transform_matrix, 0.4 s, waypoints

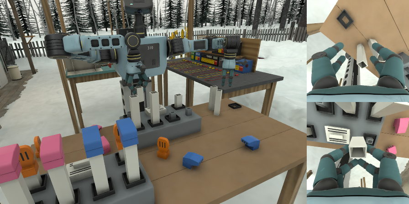R 346 -129 222, 2 1 -100, 15 -99 -1, 27, tips 19 -22 131, 19 22 131, -19 6 126, -19 -6 126. L 365 404 177, -1 0 -100, 73 -69 0, 64, tips 19 40 131, 19 -40 131, -19 -40 131, -19 40 131. Base. Camera 1124 -362 505, -85 34 -40, 39 92 -4
right matrix: 0.988 0.151 0.015 0.346 0.151 -0.988 0.009 -0.129 0.017 -0.007 -1.000 0.222; gripper: 0.027; thumb: 0.019 -0.022 0.131; index: 0.019 0.022 0.131; middle: -0.019 0.006 0.126; ring: -0.019 -0.006 0.126
left matrix: 0.685 0.728 -0.006 0.365 0.728 -0.685 -0.002 0.404 -0.006 -0.003 -1.000 0.177; gripper: 0.064; thumb: 0.019 0.040 0.131; index: 0.019 -0.040 0.131; middle: -0.019 -0.040 0.131; ring: -0.019 0.040 0.131
base: 0.000 0.000 0.000

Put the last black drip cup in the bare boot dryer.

right matrix: 1.000 0.003 0.005 0.335 0.003 -1.000 -0.001 -0.176 0.005 0.001 -1.000 0.182; gripper: 0.012; thumb: 0.019 -0.011 0.128; index: 0.019 0.003 0.125; middle: -0.019 0.005 0.126; ring: -0.019 -0.005 0.126
left matrix: 0.215 0.976 -0.009 0.368 0.977 -0.215 0.008 0.471 0.006 -0.011 -1.000 0.086
